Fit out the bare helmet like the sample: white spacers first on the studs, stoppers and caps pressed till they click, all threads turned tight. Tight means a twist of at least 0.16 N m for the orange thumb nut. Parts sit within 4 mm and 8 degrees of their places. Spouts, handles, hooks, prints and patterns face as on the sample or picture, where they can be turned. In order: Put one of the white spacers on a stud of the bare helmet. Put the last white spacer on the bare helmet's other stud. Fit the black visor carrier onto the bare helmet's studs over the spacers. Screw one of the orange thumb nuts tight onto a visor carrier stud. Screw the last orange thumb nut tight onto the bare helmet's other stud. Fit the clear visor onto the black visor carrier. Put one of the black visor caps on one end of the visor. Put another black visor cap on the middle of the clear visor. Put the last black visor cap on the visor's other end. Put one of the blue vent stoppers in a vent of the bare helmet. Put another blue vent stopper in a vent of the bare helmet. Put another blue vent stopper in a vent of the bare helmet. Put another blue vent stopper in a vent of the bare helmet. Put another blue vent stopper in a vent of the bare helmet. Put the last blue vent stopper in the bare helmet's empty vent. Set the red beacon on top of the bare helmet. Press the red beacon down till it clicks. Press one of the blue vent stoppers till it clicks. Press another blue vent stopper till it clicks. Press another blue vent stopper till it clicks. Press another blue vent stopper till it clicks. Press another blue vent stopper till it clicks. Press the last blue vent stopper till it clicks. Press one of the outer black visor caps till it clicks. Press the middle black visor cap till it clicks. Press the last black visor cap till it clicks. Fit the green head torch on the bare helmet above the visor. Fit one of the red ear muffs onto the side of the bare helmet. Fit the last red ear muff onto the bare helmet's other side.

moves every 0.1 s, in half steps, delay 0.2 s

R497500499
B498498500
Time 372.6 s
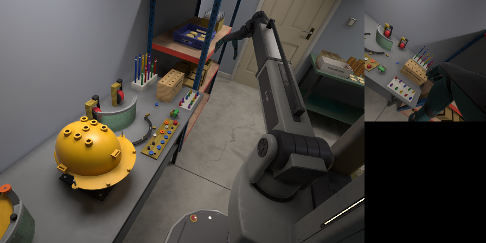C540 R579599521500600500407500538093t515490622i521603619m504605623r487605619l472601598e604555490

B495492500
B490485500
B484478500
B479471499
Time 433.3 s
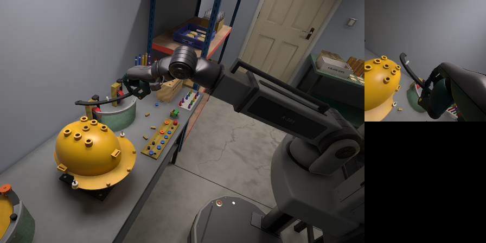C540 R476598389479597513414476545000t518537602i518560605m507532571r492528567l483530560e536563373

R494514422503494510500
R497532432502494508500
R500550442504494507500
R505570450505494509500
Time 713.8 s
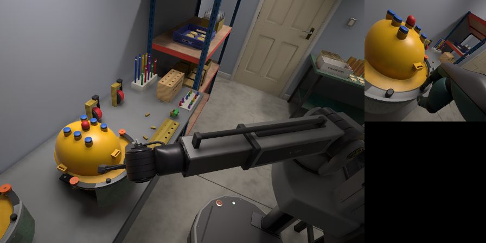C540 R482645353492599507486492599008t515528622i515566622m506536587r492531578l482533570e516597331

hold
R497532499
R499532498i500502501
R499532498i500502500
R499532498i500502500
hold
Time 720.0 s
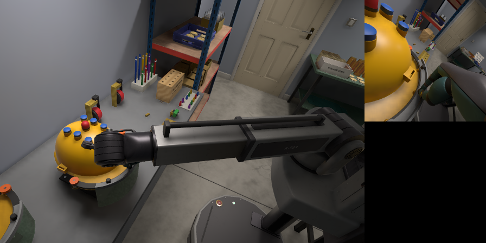C540 R482645356500600502539498592000t516542622i517555621m506536582r492530573l482531565e498595335

R497530499504500495500
R497532499505500497500
R498534501503500498500
hold
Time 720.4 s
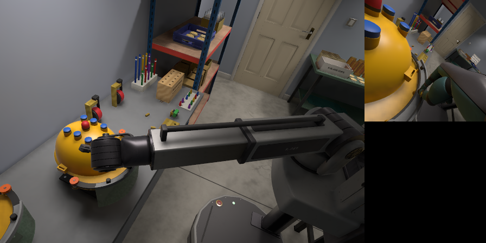C540 R482645356502600507539493592000t516543622i517555621m506536582r492530573l482531565e496597332

hold
R499516503
R499500503497498499500
R498488501499492498500
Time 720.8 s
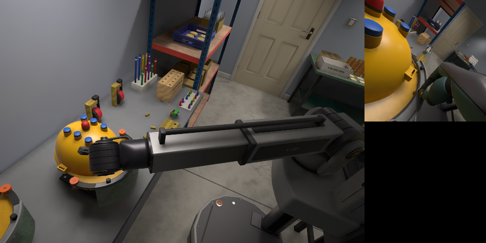C540 R482645356503600509539491592000t516543622i517556621m506536582r492530573l482531565e496597332

R497480499499484498500
R495482496498474501500
R494490494498466501500t501511496i501493498m500498499
R494496494500464500500t501512495i501491497m500498498r500500498l501500500
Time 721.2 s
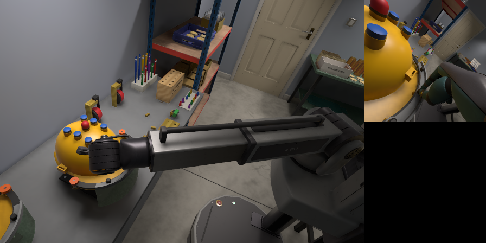C540 R481642355503600508530492595000t516543622i518554620m506536582r492530573l482531565e499594331

R491498493500464500500t500513495i501490497r500500497l501500499
R491498493500462500500t501515494i502489496m501498497
R493498492498462501500t501514494r500500497l501500499
R491498493498464501500t500510496i501494498m501499496r500499496l501500497
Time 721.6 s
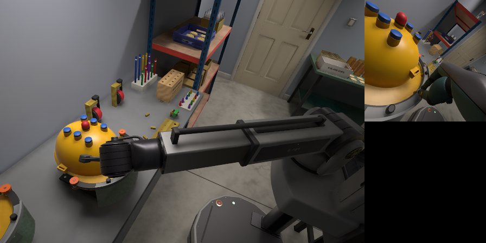C540 R479641353501600508503492600000t516542623i517552620m506535581r492530572l483531564e506593329

R492498495500464500500t499504498i499499499l501500498
R492498495500464500500m500498498r500500499l500500501
R491498493498464501500t499506498i500498499
R491498493498464501500
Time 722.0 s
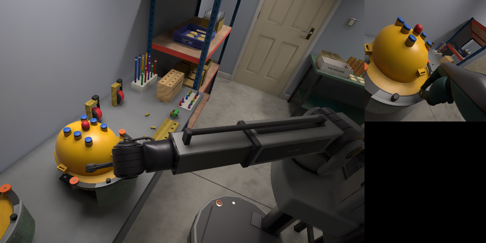C540 R478641351499600508475492596000t516542622i517553620m507535580r492529569l483531562e513593330

R492500495499464498500l501500501
R492500495499462498500t500506498
R491498493500462500500
R493498492498464501500
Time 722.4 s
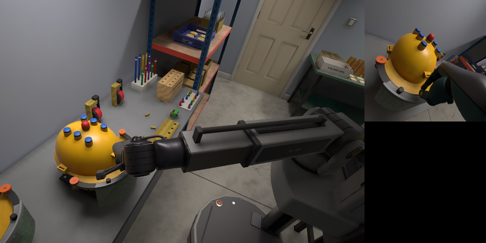C540 R476641349498600507449493586000t516542622i517554620m506535580r492530570l483531563e518592333

R494500494498464501500
R492502495498464501500
R491502493498464501500
R491502493498464501500
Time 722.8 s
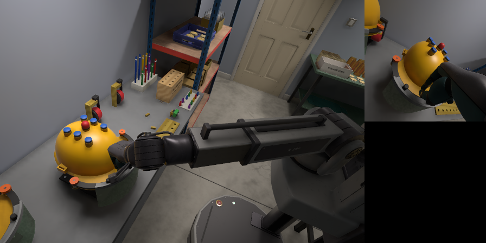C540 R474640347496600506427493568000t516542622i517554620m506535580r492530570l483531563e523592337

R492502495500464500500
R492502495500464500500
R492502495497462499500i501497499
R491502496497462499500
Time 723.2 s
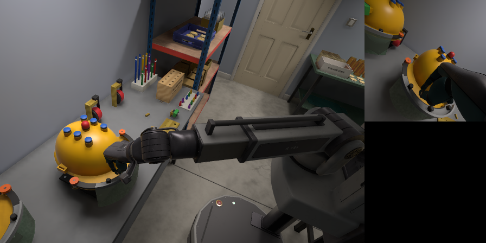C540 R472641345495600504411494545000t516542622i517554620m506535580r492530570l483531563e525592342

R491502496498464501500
R491502493500464500500i500497499
R491500493499464498500
R491500493497464499500
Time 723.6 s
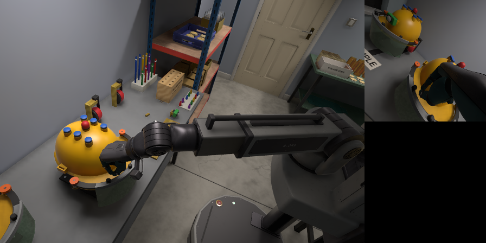C540 R471641343494600502402494518000t516542622i518554620m506535580r492530570l483531563e525593348

R492502495498464501500
R492502498500468500500
R494502497499474498500
R495504499499482498500
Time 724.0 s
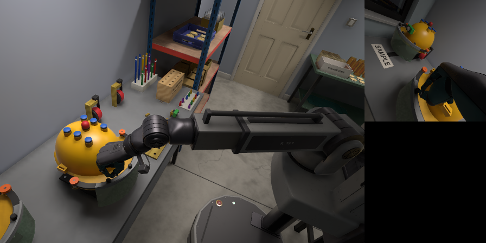C540 R469642342495600500401495490000t516542622i517554620m506535580r492530570l483531563e523593353

R497508499500488500500
R498506501498492501500
hold
hold
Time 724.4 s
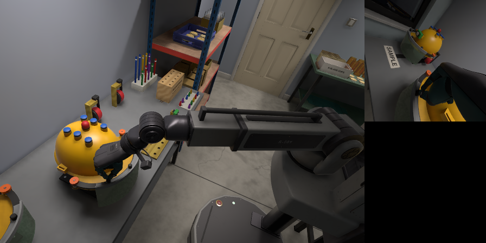C540 R468643341495600500403495478000t516542622i517554620m506535580r492530570l483531563e521594355

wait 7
Rt499507498i500496499
hold
Rt499501500i499506502m500502507r499502508l499502508
R501502502i500503501
R505504501t499502499i500499500
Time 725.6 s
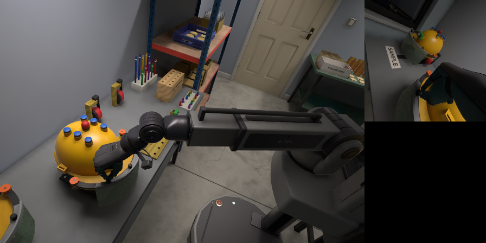C540 R468643341495600499403495477000t516542623i517555621m506535581r492530572l482531565e521594355

R505504501t499503499
R501506502i500496499
R499508503t500507497i501496499m500499501r500499498l501500499
R499508503m500498498r500499496l501499497
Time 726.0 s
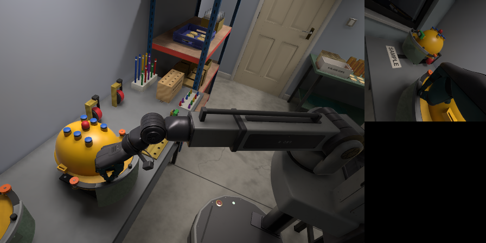C540 R469644340495600499403495477000t516541623i517554621m506536585r491532578l481533571e522595355

R499508503t499508497m500498497l502499496
R499510503t500510496i501494498m500498497r500499496
R499512503r500499497l501500498
R499516503t500510497
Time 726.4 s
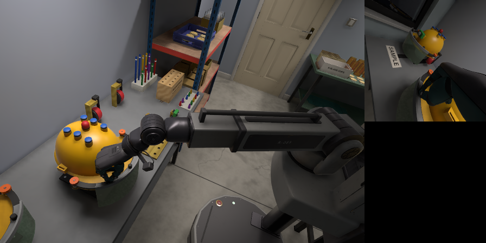C540 R469645340494600499403494477000t516542622i517554621m506536583r492531575l482531567e522596355

R499518503i501493498
R499522503501500497500
R499524503
R499528503
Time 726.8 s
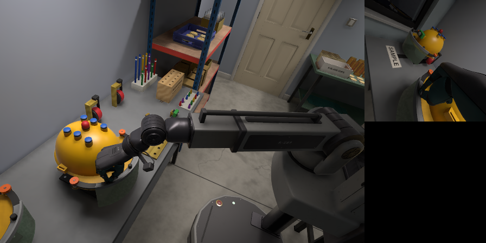C540 R469645340494600499403494477000t516543622i517555621m506535582r492530573l482531565e522596355

R499532503
R498532504
R498534504
hold
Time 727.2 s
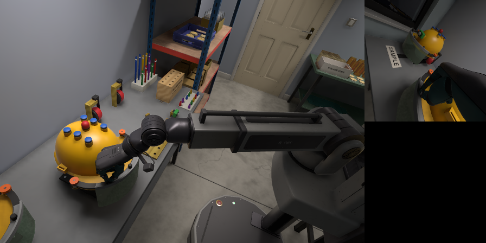C540 R469645340494600498403494477000t516543622i517555621m506535582r492530573l482531565e522597355

hold
R499518503
R499502503
R498488501
R499476503
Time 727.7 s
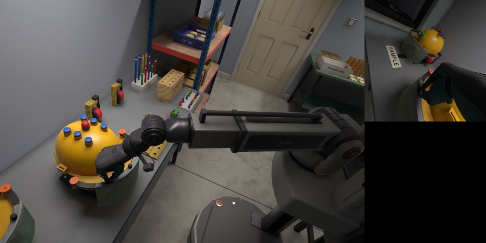C540 R469645340494600499403494477000t516542622i517554621m506535582r492530573l482531565e522596355

R499480503t500512496i501494498
Rt500509496i501495498l501500501
Rt500510496i501494498
Rt500514494i501490496
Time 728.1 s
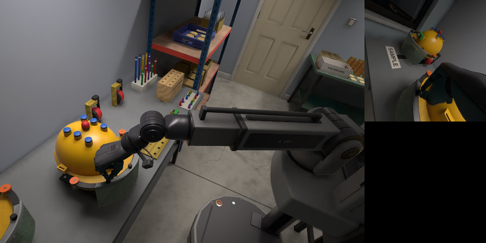C540 R469642340495600499403495477000t516542623i518553620m506535582r492530573l482531565e522593355

R500498504500502500500m501499499r500500498l501500500
R504488514500506500500t499503498i500499500m501500501r500500499l500500501
R508476525499512498500t499483500i499518503m500501502r500501503l500501502
R513462541497520499500t499469500i498531503m500501505l500501504
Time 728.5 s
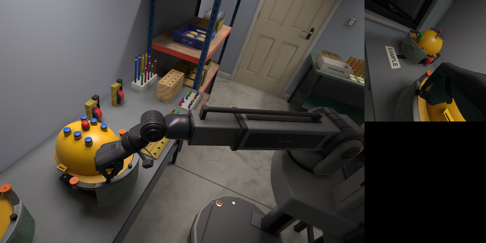C540 R469640342495600499402495479000t516542622i517553620m506535581r492530573l482531566e522592356

R518450559497528499500t499469500i498529501m500501505l500501502
R525450574499534498500t499482499i499516500r500501502l500501502
R528452583499536498500l500501502
R532462590499536498500
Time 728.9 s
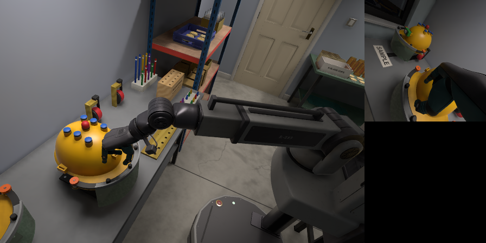C540 R473631353496600498400496499033t515512622i515584623m507536586r492531577l482532568e528584361

R537474594499538498500t500499500
R538486596499538498500
R538496596499538498500
R540508595501538497500
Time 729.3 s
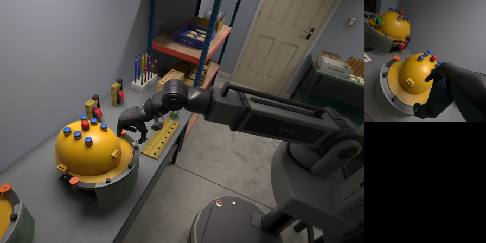C540 R481624373496600498404497527035t515510622i515584623m507536586r492532578l482533570e535578371

R540516595501538497500
R538522596499538498500
R535528595499536498500
R536534592499536498500
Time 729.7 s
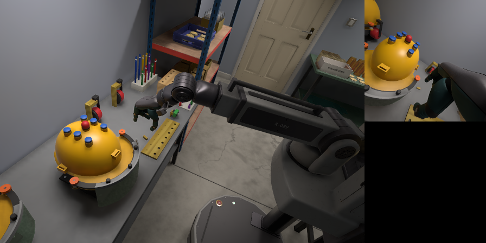C540 R490627393496600497415498553035t515510622i515584623m507536586r492532578l482533570e542581381

R535538591498538501500
R533542592498538501500
R533544592498538501500
R532546590498538501500
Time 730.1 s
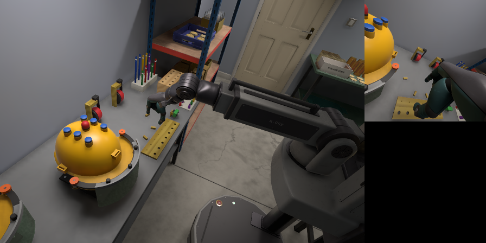C540 R498635413495600496433499575035t515510622i515584623m507536586r492532578l482533570e546587392

R531546588498536501500
R530548587498536501500
R530550587498538501500
R530550587498538501500
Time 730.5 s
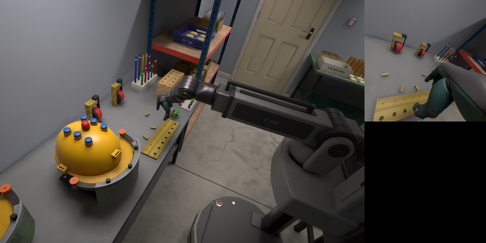C540 R505645432493600496457501590035t515510622i515584623m507536587r492532578l482533570e547595404

R530550587498538501500
R529552588499538503500
R528552586499536503500
R530550587499536503500
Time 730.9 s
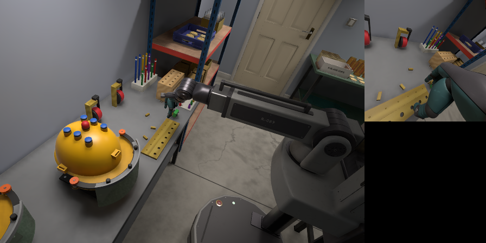C540 R511656451490599496484502599035t515510622i515584623m507536587r492532578l482533570e547603416

R530550587499538503500
R532548586499538503500
R531548584499536503500
R530544578501534502500
